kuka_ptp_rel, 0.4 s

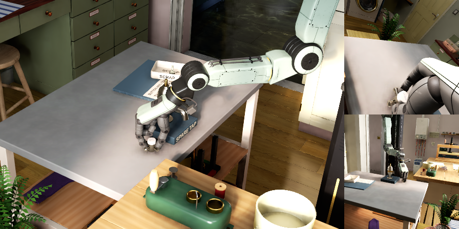R joints -57 2 88 -10 -55 17, 370 428 23, 0 0 -100, 73 68 0, 9, tips 20 35 149, 21 74 150, 8 52 89, -13 49 79. Torso joints 830. Base. Camera -598 1517 1029, 54 -66 -52, -76 -65 5

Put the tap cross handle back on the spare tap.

PTP_REL {A1 0.18, A2 -0.25, A3 2.35, A4 0.73, A5 -1.96, A6 -1.25}
GRIP(0.0)
SET_thumb({thumb_x 0.5, thumb_y 9.3, thumb_z -2.4})
SET_index({index_x 1.1, index_y -7.5, index_z -2.4})
SET_middle({middle_x 0.0, middle_y 0.1, middle_z -5.7})
SET_ring({ring_x 0.0, ring_y 0.1, ring_z -3.4})
